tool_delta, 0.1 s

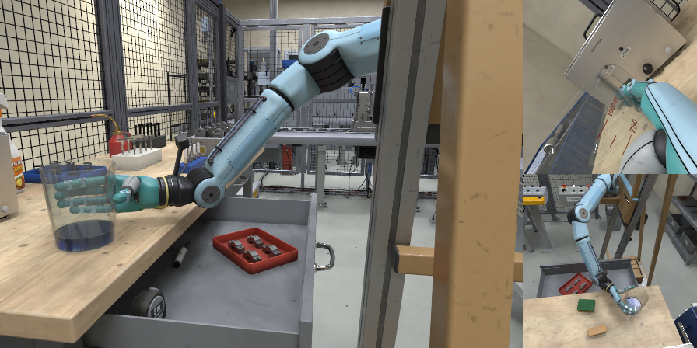R -311 177 631, -41 -4 -91, -91 0 41, 96, tips 15 -24 116, 21 118 117, 4 118 118, -12 119 115, -28 115 94. Camera 420, 0 21 98, 100 0 0

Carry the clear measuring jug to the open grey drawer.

R500500500t500501500i500498501r500498501l500499501
